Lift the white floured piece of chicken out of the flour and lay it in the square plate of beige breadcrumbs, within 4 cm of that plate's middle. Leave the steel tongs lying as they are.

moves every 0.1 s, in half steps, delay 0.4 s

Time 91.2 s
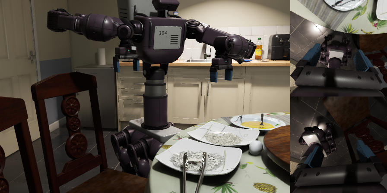C512 R476537576501600500417501445094e392476593 L593552587499600499417499445094e646516656

hold
R499504482498504500500
R498510455496508499500
R498512445496510499500
R501510451498508500500
R501508460498506500500
R503508462498506500500e524454482
R501508462496506499500e523458484
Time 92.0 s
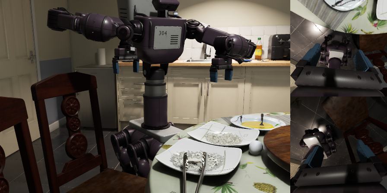C512 R476538570501600498415500448094e393475592 L593552587499600499417499445094e646516656

R503508462496506501500e511502484
R506512454496508499500e501562482
R512516443496510499500e498598477
R515520440496510499500e507594475 Le500498500
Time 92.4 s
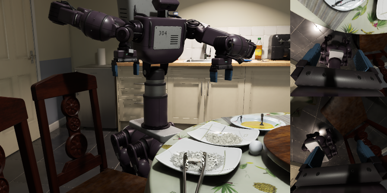C512 R477540561501600497412500452094e397467588 L593552587499600499417499445094e646516656

R520520433494512499495
R529526418494518499500
R542532406492522501490
R550536403490522500500
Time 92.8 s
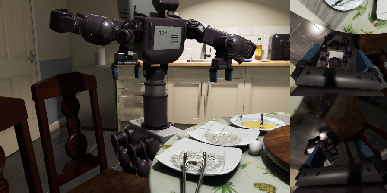C512 R478543550501600494409499458094e398477584 L593552587499600500417499445094e646516655

R555534408490524500495
R560534413490524498500
R568536417488524498495
R571538421488524500500
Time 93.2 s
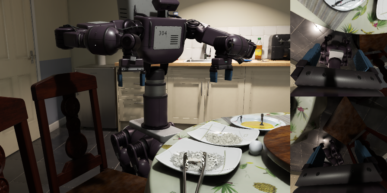C512 R486549531500599489404497471084e406496576 L593552587499600500417499445094e646516656

R574536426488524500495
R578538429488524498500e599546471
R580538431490524498495e604540476
R581540435490522498500e608530479
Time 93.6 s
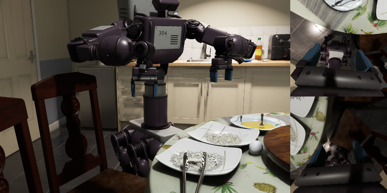C512 R500557512499598483401497489074e423511566 L593552587499600499417499445094e646516655

R582540438490520498500e609520481
R582542440490520498500e617514485
R578540441490518498500e618506491
R571538446492514499500e616498497
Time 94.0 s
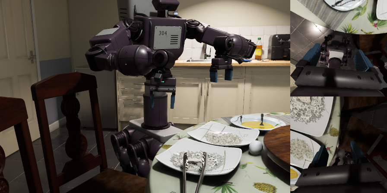C512 R514564499496597478400497505064e445520559 L593552587500600499417499445094e646516656

R560536450494512499500e615492503
R545534455494508499500
R529526465496506499500
R511514482
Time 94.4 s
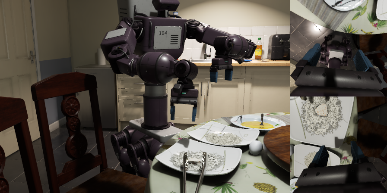C512 R534574484493596472402499521064e471523555 L593552587499600499417499445094e646516656

hold
R496504499
hold
hold
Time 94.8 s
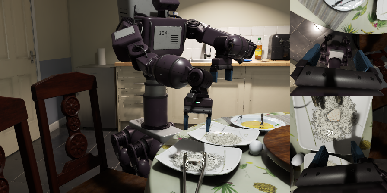C512 R544580476491595471404500527064e494520556 L593552587499600499417499445094e646516655

hold
hold
hold
R498500500
R498498500 L500498500
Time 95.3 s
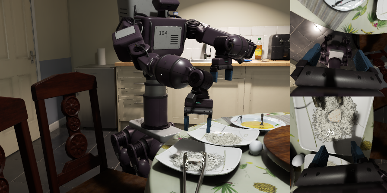C512 R544580476492595470404500527064e496520557 L593552587499600499417499445094e646516656

R498496500e483512491 L500496500e505506495
R500496500e470524484 L500496500e508514489
Re465532479 Le513522486
Re464534475 L501496496e515524482
Re464538473 Le516528479
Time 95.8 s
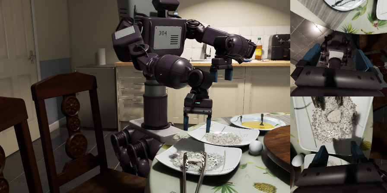C512 R543580475492595470404500527064e495520557 L593551587499600499417499445094e646516656

R502496498e467540472 Le517532475
R502498498e469540470 Le517534473
R500500498e471538470 Le518534471
Re476536473 L500498500e515532472
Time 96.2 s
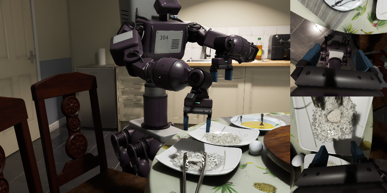C512 R543580476492595470404500527064e489526552 L593551587499600500417499445094e649520653

R500502500e482532476 L500500500e513530474
Re487526481 L500502500e510526477
R500504500e492518486 L500502500e507520483
R500504500e497510493 L500502500e504512491
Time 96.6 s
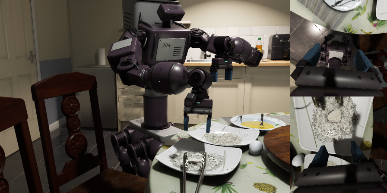C512 R543580475492595470404500527064e482535546 L593551587499600499417499445094e652528647

R500502500
hold
hold
hold
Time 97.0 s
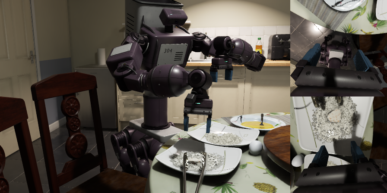C512 R543580475492595470404500527064e478541542 L593551587499600499416499445094e655533642

hold
R492506476
R484514452
R481528440
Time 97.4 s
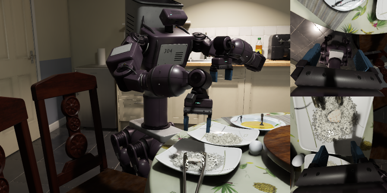C512 R543580475492595470404500527064e478541542 L593551587500600499416499445094e655534642

R481540436
R484542442
R486542455
R490540468
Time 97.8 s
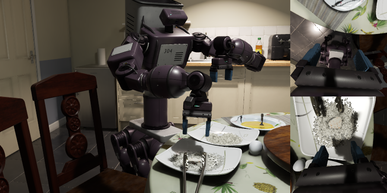C512 R541582469492595470404500527064e480540541 L593552587500600499416499445094e655534642

R494536477
R496528487 L500500500
R499518494
R498510498
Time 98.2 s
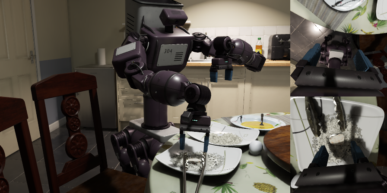C512 R538591457492595471404500527064e490538541 L593552587500600500416499445094e655534642

hold
R500502500
R500502500500500500468
hold
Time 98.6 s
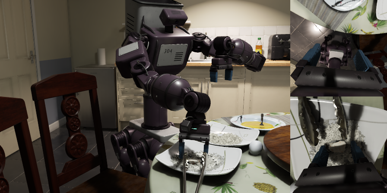C512 R537596454492595470404500527064e497538541 L593551587500600500416499445094e655534642

R500500500
hold
hold
hold
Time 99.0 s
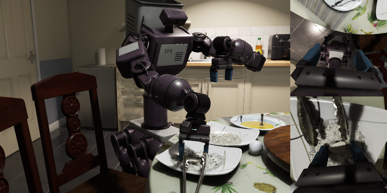C512 R537597454492595470404500527064e497538541 L593552587499600500416499445094e655534642

hold
hold
R500498500
R503488505
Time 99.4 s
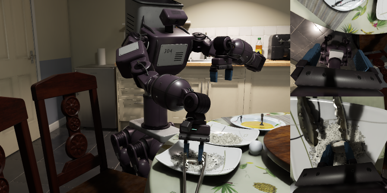C512 R537597454492595470404500527033e497538541 L593552587499600500416499445094e655534642

R504474511
R507456519
R511444526
R515442531e466500496
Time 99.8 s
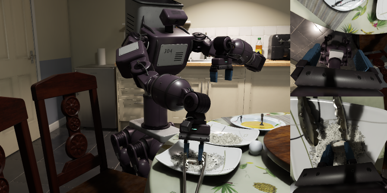C512 R537597454492595470404500527033e497538541 L593552587499600500416499445094e655534642

R515450529
R509472518
hold
hold
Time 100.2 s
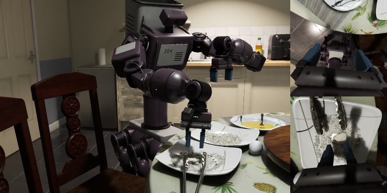C512 R539587458492595470404500527032e489537540 L593551587499600500416499445094e655534642

hold
hold
hold
R502500500
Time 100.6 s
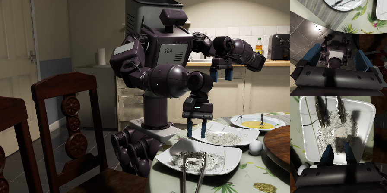C512 R540581462492595470404500527032e486537540 L593552587499600500416499445094e655534642

hold
R502498500
hold
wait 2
R500502498500500500532
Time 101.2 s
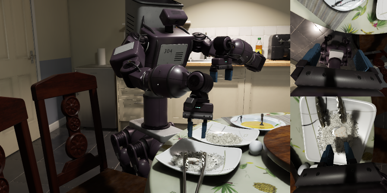C512 R541581462492595470404500527032e486537540 L593552587499600500416499445094e655534642

hold
hold
hold
hold
hold
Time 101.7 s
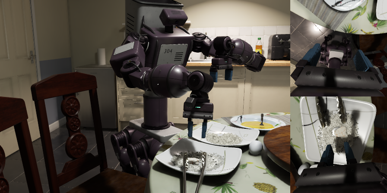C512 R541581462492595470404500527032e486537540 L593552587499600500416499445094e655534642

hold
hold
R495508495500498500500
R486522485500496500500
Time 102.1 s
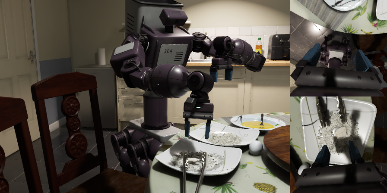C512 R541581462492595470404500527061e486537540 L593552587499600500416499445094e655534642

R482536478500494500500
R484542477500492500500
R487540479500494500500
R493532484500494500500
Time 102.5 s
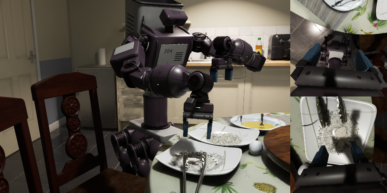C512 R541581462492595470404500526064e486537540 L593552587499600500416499445094e655534642

R496526489
R497520493
R499512496
hold
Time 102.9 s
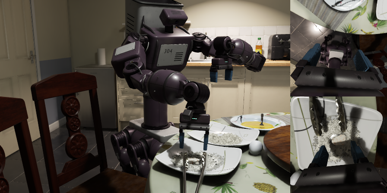C512 R537590457493595470402500522064e489538540 L593552587499600500416499445094e655534642

R500500500
hold
hold
hold
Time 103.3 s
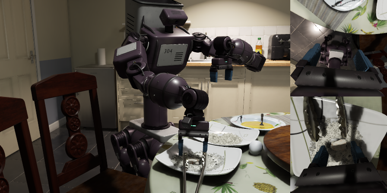C512 R537594455494595470402500520064e492538541 L593552587499600500416499445094e655534642

hold
R498504500
R498506498
R500508498
R500508498
R498510498
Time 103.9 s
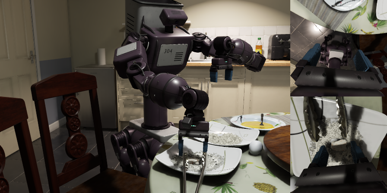C512 R537594455494595470402500520064e492538541 L593552587499600500416499445094e655534642

R499508496
R500508498
R500508500
R500510500
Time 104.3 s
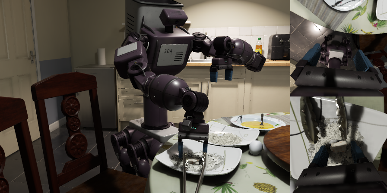C512 R536596455494595470402500520064e493539541 L593552587499600500416499445094e655534642

R500510500
R500500500
hold
hold
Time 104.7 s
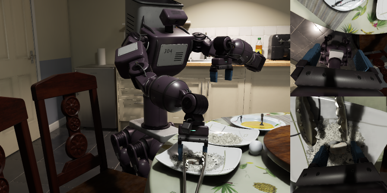C512 R536598455494595470402500520064e495539541 L593552587499600500416499445094e655534642

hold
hold
hold
R500500498500500500468
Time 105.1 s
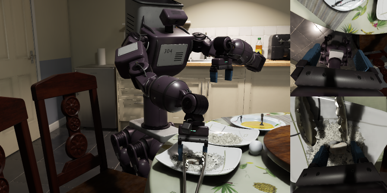C512 R536598455493595470402500520064e495539541 L593552587499600500416499445094e655534642

hold
hold
hold
hold
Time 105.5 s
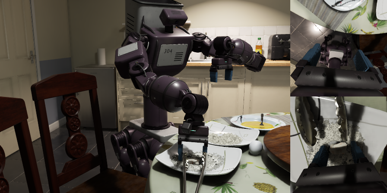C512 R536598455494595470402500520064e495539541 L593552587499600500416499445094e655534642

hold
R500500500500500500497
hold
R502496502
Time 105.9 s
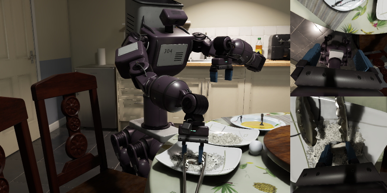C512 R536598454494595470402500520033e495539541 L593552587499600500416499445094e655534642

R505484507
R506468513
R508450522
R511444528
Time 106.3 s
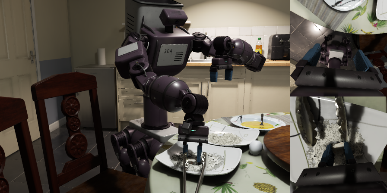C512 R536598454494595470402500520031e495539541 L593552587499600500416499445094e655534642

R513444531
R513456527
R507478516
hold
